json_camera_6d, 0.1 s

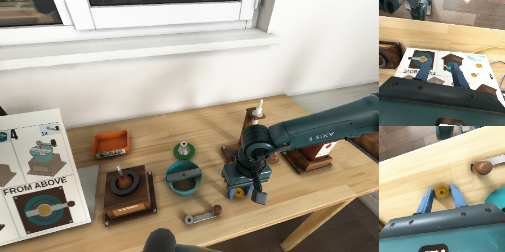R 143 193 517, -1 76 65, -97 14 -18, 44. L -417 144 276, 0 75 66, -99 9 -10, 48. Base. Head -8 41. Camera 499, 0 -76 -66
{"right": {"position": [0.143, 0.193, 0.517], "rotation": [0.225, 0.637, -0.737, -0.974, 0.137, -0.178], "gripper": 0.044}, "left": {"position": [-0.417, 0.144, 0.276], "rotation": [0.137, 0.651, -0.746, -0.991, 0.088, -0.104], "gripper": 0.048}, "base": [0.000, 0.000, 0.000], "head": [-0.137, 0.715]}

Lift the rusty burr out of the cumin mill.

{"right": {"position": [0.142, 0.190, 0.514], "rotation": [0.225, 0.638, -0.736, -0.974, 0.137, -0.179], "gripper": 0.044}, "left": {"position": [-0.416, 0.140, 0.273], "rotation": [0.136, 0.651, -0.747, -0.991, 0.088, -0.104], "gripper": 0.048}, "base": [0.000, 0.000, 0.000], "head": [-0.137, 0.715]}
